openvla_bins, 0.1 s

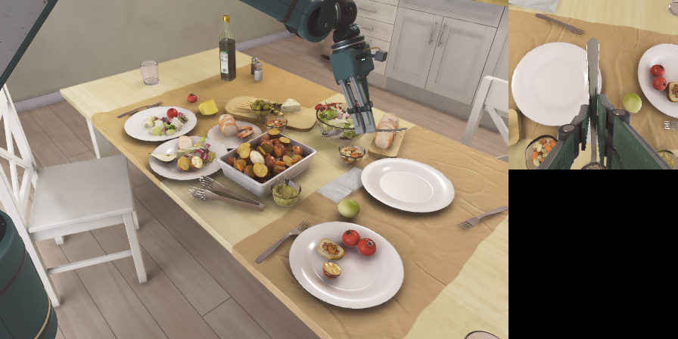R 312 -126 1114, 29 93 22, -67 36 -65, 12. Camera 756, 0 -82 -58

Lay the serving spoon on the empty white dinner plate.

146 136 127 134 125 136 13
